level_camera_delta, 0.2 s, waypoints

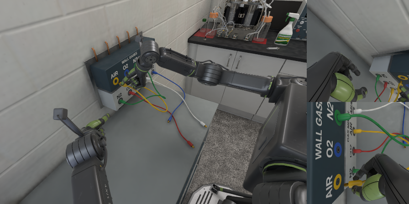R -149 412 602, -86 51 -4, 42 74 52, 2, tips 11 35 125, 18 59 127, 7 45 62, -10 43 56, -22 42 51. L -198 411 381, 28 26 92, 79 -60 -7, 17, tips 15 -24 124, 15 -69 125, 7 -43 74, -10 -40 66, -21 -39 59. Base. Camera 694, -3 66 75, 100 4 0

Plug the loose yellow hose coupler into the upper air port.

R495500504500500500498t506524491i502475489m500500500r500500500l500500500 L500499500t500500500i499500500m500500500r500500499l500500500 B500500500
